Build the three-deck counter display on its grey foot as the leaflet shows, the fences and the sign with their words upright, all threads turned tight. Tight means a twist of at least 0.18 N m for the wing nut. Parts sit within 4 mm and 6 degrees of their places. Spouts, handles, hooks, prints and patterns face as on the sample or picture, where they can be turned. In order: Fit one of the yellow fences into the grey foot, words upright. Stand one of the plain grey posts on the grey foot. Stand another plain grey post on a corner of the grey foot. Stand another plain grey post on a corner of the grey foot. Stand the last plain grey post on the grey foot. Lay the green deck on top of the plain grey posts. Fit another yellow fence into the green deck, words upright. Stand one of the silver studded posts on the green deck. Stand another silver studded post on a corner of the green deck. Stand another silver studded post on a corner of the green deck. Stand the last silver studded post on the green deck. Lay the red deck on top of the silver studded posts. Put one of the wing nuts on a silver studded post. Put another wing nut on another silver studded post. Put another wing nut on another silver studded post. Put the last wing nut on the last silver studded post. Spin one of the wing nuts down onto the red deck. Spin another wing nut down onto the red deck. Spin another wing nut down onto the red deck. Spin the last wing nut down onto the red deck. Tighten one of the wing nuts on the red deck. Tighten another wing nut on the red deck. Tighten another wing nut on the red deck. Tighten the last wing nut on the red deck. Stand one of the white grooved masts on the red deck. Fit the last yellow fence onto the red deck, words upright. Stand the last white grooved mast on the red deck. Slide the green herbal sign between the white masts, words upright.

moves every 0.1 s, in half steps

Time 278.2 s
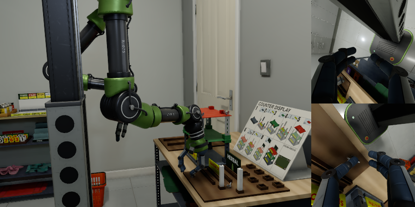C508 R530605516468594512412466533023t500479645i512520647m488519647e470527458 L456574546491574433463560571032t500525645i512476647m488476646e386498560

R500442497500494497500
R503430497502482493500t500501500
R509450498503456482500
R513480497503432472500
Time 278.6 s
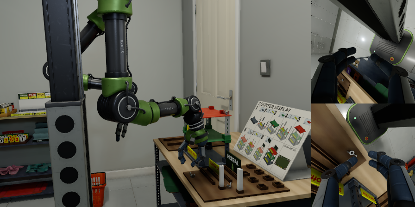C508 R530595515471595510408469524024t500479646i512520647m488519647e468527456 L456574546490574433463560571032t500525645i512476647m488476646e386498560

R517512496501420466500
R517526496498422466500
R514528499497438471500
R509522498498454478500
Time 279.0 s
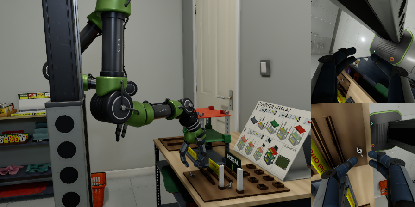C508 R533598515487599500403487481023t500479646i512520647m488519647e464526451 L456574546491574433463560571032t500525645i512476647m488476646e386498560

R504514499499474486500
R502506499
hold
R502500499500500500500
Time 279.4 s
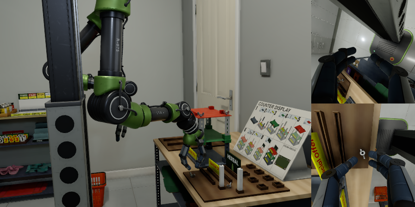C508 R534600515494600498405493470023t500479646i512520647m488519647e463526450 L456574546491574433463560571032t500525645i512476647m488476646e386498560

hold
hold
hold
R500510500
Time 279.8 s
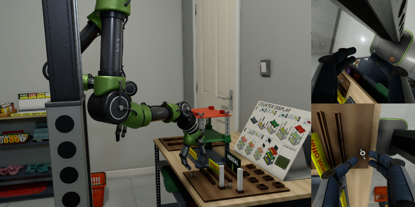C508 R534600515493600498405493470023t500479646i512520647m488519647e463526450 L456574546491574433463560571032t500525645i512476647m488476646e386498560

R501520502
R501528502
R500532500
R500534500
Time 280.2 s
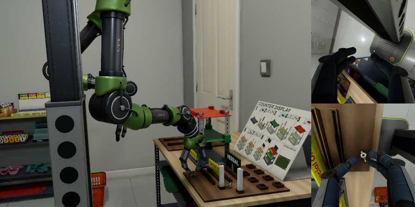C508 R535605515493600498405493470023t500479646i512520647m488519647e463526451 L456574546491574433463560571032t500525645i512476647m488476646e386498560

R500532500
R500522500
hold
hold
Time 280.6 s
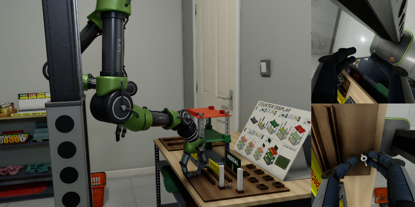C508 R535608515493600498405493470023t500479646i512520647m488519647e464526452 L456574546491574433463560571032t500525645i512476647m488476646e386498560

Rt500505500i500495500m500496500
Rt500506500m500495500
Rt500506500i500495500m500495500
Rt500506500i500494500m500495500
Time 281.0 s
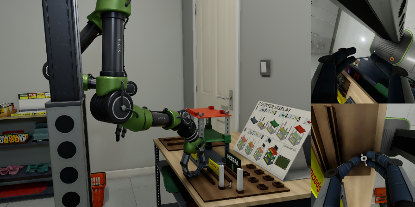C508 R535608515493600498405493470013t500485646i512515647m488515647e464526452 L456574546491574433463560571032t500525645i512476647m488476646e386498560

Rt500506500i500494500m500495500
Rt500506500i500494500m500495500
Rt500506500i500494500m500494500
Rt500502499i500498499m500498499
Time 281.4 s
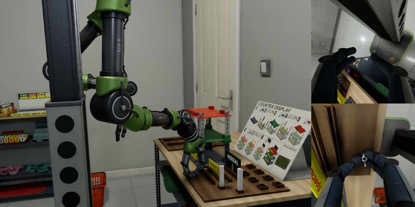C508 R535608515493600498405493470004t500489647i512510648m488511648e464526452 L456574546491574433463560571032t500525645i512476647m488476646e386498560

Rt500512494i500491496m500491496
Rt500521487i500484491m500483491
Rt500527483i500480489m500479489
Rt500522486i500483491m500482491
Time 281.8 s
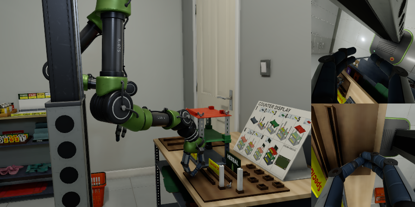C508 R535608515493600498405493470000t500494643i512506645m488508645e464526452 L456574546491574433463560571032t500525645i512476647m488476646e386498560

hold
hold
R500484500
R500462500
R499434511502496493500t500520488i500485493m500484493
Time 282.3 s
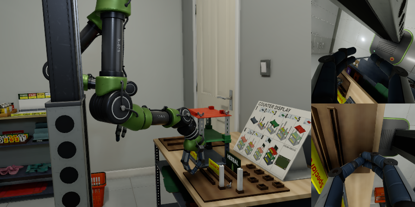C508 R535605515493600498405493470000t500494643i512506645m488507645e464526451 L456574546490574433463560571032t500525645i512476647m488476646e386498560

R496414524505492483500t500515492i500489495m500489495
R489396547509488470500
R484384569511484460500t500516491i500488494m500488494
R481376588513484456500t500519489i500486493m500486493
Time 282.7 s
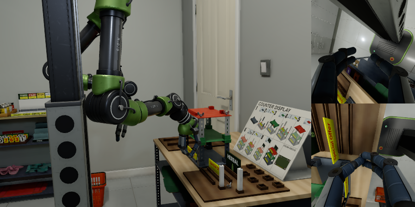C508 R533587523511599502408511464000t500494644i512506645m488507645e462525446 L456574546490574433463560571032t500525645i512476647m488476646e386498560

R478376597513488459500t500521487i500484492m500484492
R482378605512498464500t500522486i500483491m500483491
R485382609511508473500
R492386614511518481500
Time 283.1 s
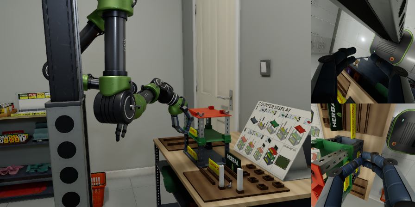C508 R531566541531595509412532464000t500494644i512505645m488507645e468526447 L456574546491574433463560571032t500525645i512476647m488476646e386498560

R500390618511528488500t500517490i500488494m500487494
R510396623510538497500t500515492i500490495m500489495
R519402629508546501500
R527412632505552503500
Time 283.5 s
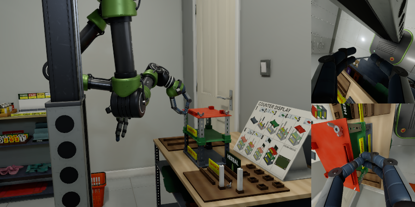C508 R533549562536593507408536486000t500494644i512505645m488507645e476527471 L456574546491574433463560571032t500525645i512476647m488476646e386498560

R532422639501556502500
R529432644497558497500
R521442647494558489500
R511462635493552485500t500517490i500487494m500487494
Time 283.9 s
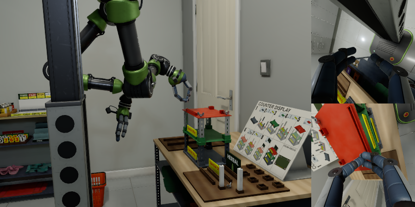C508 R538539586538592493409539517000t500494644i512505645m488507645e483515506 L456574547490574433463560571032t500525645i512476647m488476646e386498560

R504486613495542484500t500520488i500485493m500485493
R500516570497526487500t500522486i500484491m500483491
R499534531
R499532506
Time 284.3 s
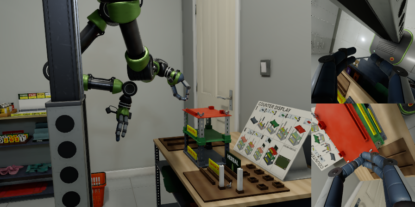C508 R538541598543589484416546530000t500494644i512505645m488507645e485499527 L456574547490574433463560571032t500525645i512476647m488476646e386498561

Rt500517490i500488494m500487494
R499506498t500515492i500490495m500489495
hold
hold
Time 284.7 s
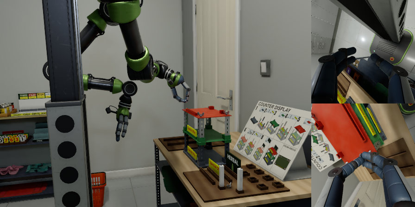C508 R538542598543589485416545530000t500494644i512505645m488507645e485498527 L456574547490574433463560571032t500525645i512476647m488476646e386498561

hold
R500500497
R499506496503500500500
R501510494
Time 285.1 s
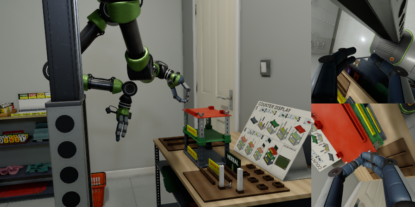C508 R538543598543589485416545530000t500494644i512505645m488507645e485499527 L456574547491574433463560571032t500525645i512476647m488476646e386498561

R499514496
R499514496502500499500
R497514497502500499500
R497512497504500499500
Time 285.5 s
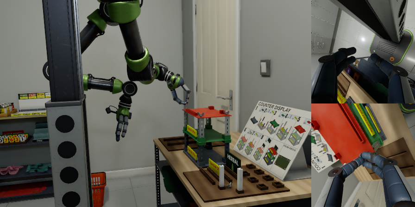C508 R538545598543589486416545530000t500494644i512505645m488507645e484499526 L456574547490574433463560571032t500525645i512476647m488476646e386498561

R500512497
R500514497504500499500
R500512497
R499512498
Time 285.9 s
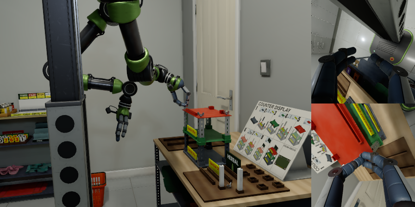C508 R538548598543589488416545531000t500494644i512505645m488507645e484500526 L456574547490574433463560571032t500525645i512476647m488476646e386498561

R499512498
R499512498
R500512497
R500510497
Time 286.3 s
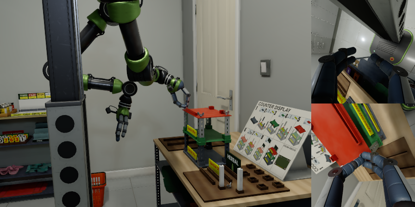C508 R538550598543589488416545531000t500494644i512505645m488507645e484500526 L456574547491574433463560571032t500525645i512476647m488476646e386498561

R499510496t500518490i500488494m500487494
Rt500515491i500490495m500489495
Rt500518490i500488494m500487494
Rt500520488i500486493m500485493
Rt500522486i500484492m500483492
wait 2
Rt500515491i500490495m500489495
Rt500501498i500501499m500500499
Rt500491502i500509502m500508502
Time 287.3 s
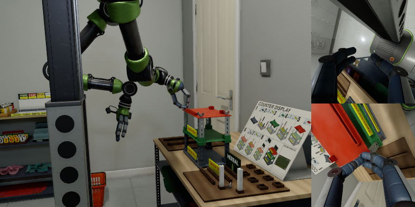C508 R538551598544589488416545531000t500493643i512505644m488507645e484500526 L456574547491574433463560571032t500525645i512476647m488476646e386498561

Rt500489502i500511502m500509502
Rt500488503i500512503m500510503
Rt500491502i500505501m500504501
Rt500497500i500504501
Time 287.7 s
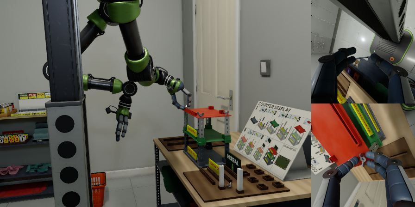C508 R538551598543589488416545531016t500481646i512514646m488515646e484500526 L456574547491574433463560571032t500525645i512476647m488476646e386498561

R500498497t500501500m500502500
R500484497i500504501
R500464497
R500442497i500502501
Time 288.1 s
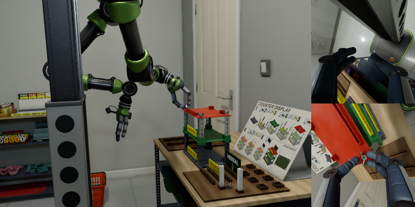C508 R538547598543589488416545531017t500483646i512517647m488516646e484500525 L456574547490574433463560571032t500525645i512476647m488476646e386498561

R500430487498502501500t500496500i500504500m500504500
R501438453495504507500t500492500i500507500m500508500
R502452411492506512500
R505476373490508516500
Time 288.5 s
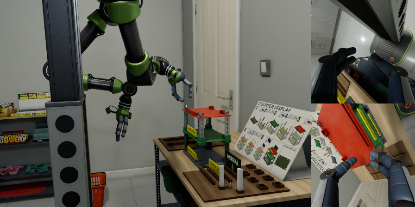C508 R538538590539591485415542532030t500476646i512523647m488523647e485504521 L456574547491574433463560571032t500525645i512476647m488476646e386498561

R507492353488508520500
R508508344488508523500
R510518343486506524500
R512528346486506527500
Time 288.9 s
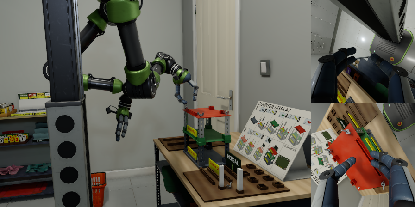C508 R539539564526594477411533533032t500475646i512524647m488524647e485515505 L456574546490574433463560571032t500525645i512476647m488476646e386498560

R516536348487506531500
R522546352489508534500
R528554354492510538500
R536564360493514542500
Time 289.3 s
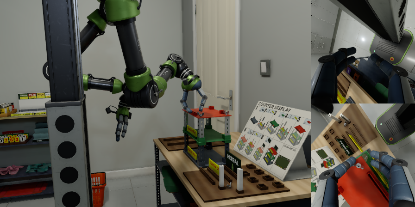C508 R543547539505596471408516536032t500475646i512524647m488524647e486522489 L456574547491574433463560571032t500525645i512476647m488476646e386498560

R543570365494518543500
R549576370498524545500
R555580374501528546500
R556584375506530546500
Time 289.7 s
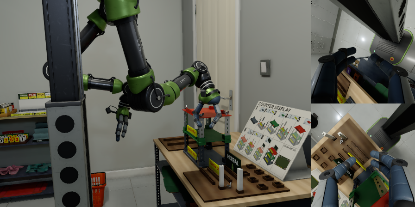C508 R549558520479593471411495546032t500475646i512524647m488524647e490523480 L456574546491574433463560571032t500525645i512476647m488476646e386498560

R556586378508530545500
R554590379513528541500
R551596385516526539500
R540604406515522529500
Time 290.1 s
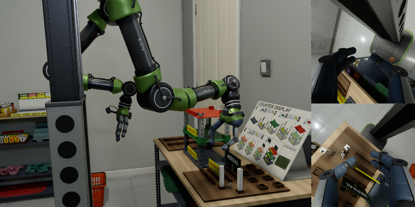C508 R559576497449585485427467560032t500475646i512524647m488524647e498523475 L456574546491574433463560571032t500525645i512476647m488476646e386498560

R527608432512516518500
R513604462
R505592483504504502500
R499576496
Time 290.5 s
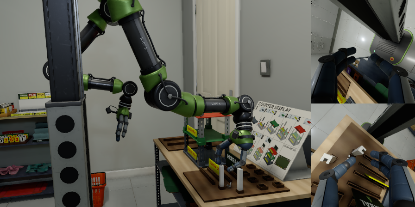C508 R561593491443581492433459562032t500475646i512524647m488524647e504521473 L456574546490574433462560571032t500525645i512476647m488476646e386498560

R497558500
R498536501
hold
hold
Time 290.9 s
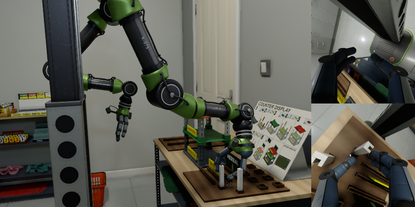C508 R561599491443582492433459562032t500475646i512524647m488524647e505520474 L456574546490574433463560571032t500525645i512476647m488476646e386498560

R499500498
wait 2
R498508501
R498518501
R498522501499500498500
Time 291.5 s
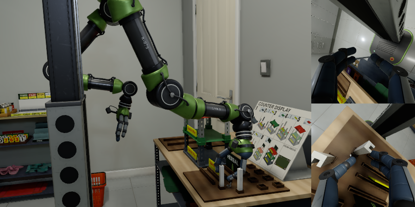C508 R561600491443582492433460562032t500475646i512524647m488524647e506520474 L456574546490574433463560571032t500525645i512476647m488476646e386498560

R498520501
R500516500
R500514500
R499510498
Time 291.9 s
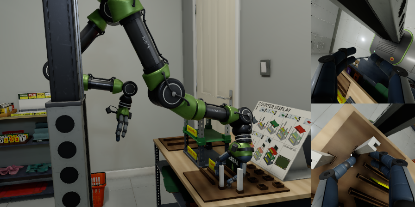C508 R561604491444582491433460563032t500475646i512524647m488524647e507520475 L456574546490574433463560571032t500525645i512476647m488476646e386498560

hold
hold
hold
hold
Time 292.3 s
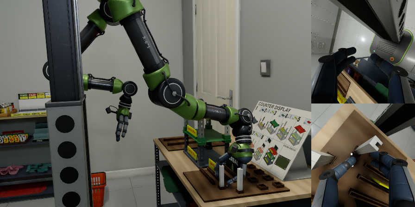C508 R561604491444582491433460563032t500475646i512524647m488524647e507519475 L456574546490574433463560571032t500525645i512476647m488476646e386498560

Rt500499500
hold
hold
Rt500499499
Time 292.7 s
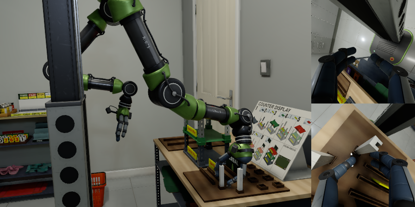C508 R561604491444582491433460563033t500475646i512524647m488524647e507519475 L456574546490574433463560571032t500525645i512476647m488476646e386498560

R499502498
hold
R504500499
R514500499t500500501
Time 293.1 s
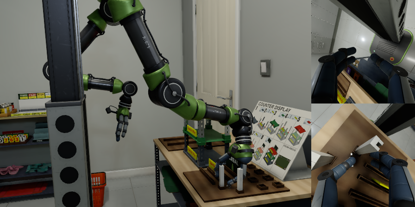C508 R561605491444582491433460563033t500474645i512524647m488524647e507519475 L456574546490574433463560571032t500525645i512476647m488476646e386498560

R523502500
R527502499
R528502500
R527502499
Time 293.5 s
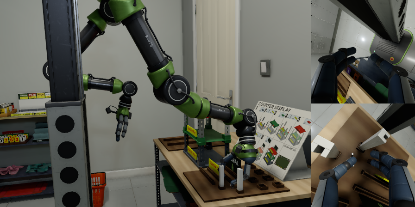C508 R565605491444582491433460563031t500477645i512524647m488524647e512517477 L456574546490574433463560571032t500525645i512476647m488476646e386498560

R527502499t500497501
R527502499
R522500498t500496501
Rt500495501
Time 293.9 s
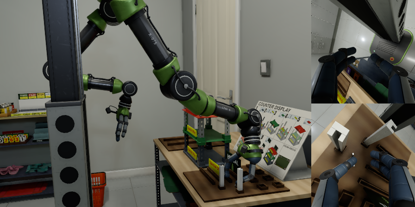C508 R570605491444582491433460563030t500477645i512524647m488524647e518514478 L456574546491574433463560571032t500525645i512476647m488476646e386498560

Rt500494501
hold
Rt500494501
R499502498t500494501
hold
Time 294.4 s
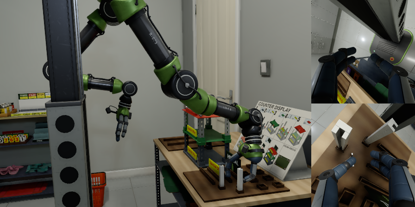C508 R571605491444582491433461563032t500476645i512524647m488524647e519513478 L456574546490574433463560571032t500525645i512476647m488476646e386498560

Rt500494501
R499496498
R499482498
R499466498t500494501
R502446499500500497500t500498500
